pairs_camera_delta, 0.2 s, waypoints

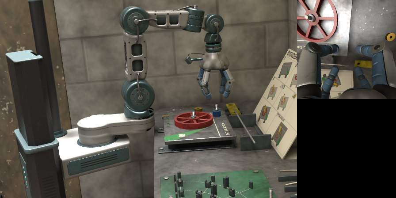R 255 -25 1650, 9 96 27, 66 -26 71, 70, tips 0 -45 158, 44 0 158, 0 44 158, -44 0 157. Base. Camera 572, -9 -96 -27

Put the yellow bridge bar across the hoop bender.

position x=+15 y=-4 z=+34 rotation rx=+2.3 ry=+25.0 rz=+7.0 grip=+2 thumb thumb_x=+0 thumb_y=+0 thumb_z=+0 index index_x=+1 index_y=+0 index_z=+0 middle middle_x=+0 middle_y=+1 middle_z=+0 ring ring_x=-1 ring_y=+0 ring_z=+0 | base forward=+0 left=+0 turn_left=+0.0
